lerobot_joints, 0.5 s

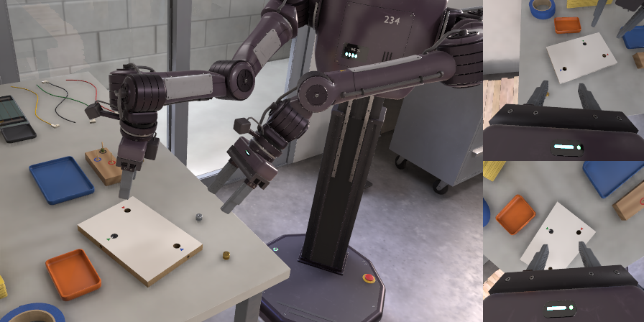R joints 60 10 27 45 -80 -116 122, 645 -388 978, 6 -16 -98, -93 -36 0, 60. L joints 97 -4 -111 71 -37 -8 122, 600 -200 975, 46 -45 -76, -71 -71 0, 60. Torso joints 750. Camera 1330 55 1554, -81 -24 -53, -34 94 9
{"right_j1.pos": 59.6, "right_j2.pos": 10.4, "right_j3.pos": 27.1, "right_j4.pos": 44.7, "right_j5.pos": -79.6, "right_j6.pos": -115.7, "right_j7.pos": 121.8, "right_grip.pos": 54, "left_j1.pos": 96.9, "left_j2.pos": -3.9, "left_j3.pos": -111.0, "left_j4.pos": 70.6, "left_j5.pos": -37.5, "left_j6.pos": -8.4, "left_j7.pos": 121.9, "left_grip.pos": 55, "t1.pos": 750.3}

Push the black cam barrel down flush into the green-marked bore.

{"done": true}
